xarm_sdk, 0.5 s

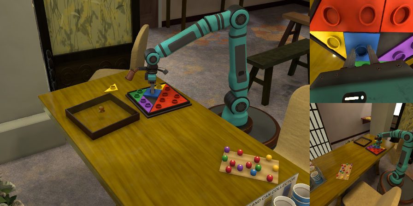R 588 -250 40, -1 2 -100, 64 77 1, 34. Base. Camera 1700 1205 1041, -53 -68 -51, -79 61 0
arm.set_servo_cartesian([587.7, -249.9, 40.2, 179.2, -1.1, 140.5])
arm.set_gripper_position(265)
base.move(0.0, 0.0, 0.0)

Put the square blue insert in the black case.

arm.set_servo_cartesian([586.7, -250.0, 35.2, 179.2, -1.1, 140.5])
arm.set_gripper_position(203)
base.move(0.2, 0.1, 0.0)
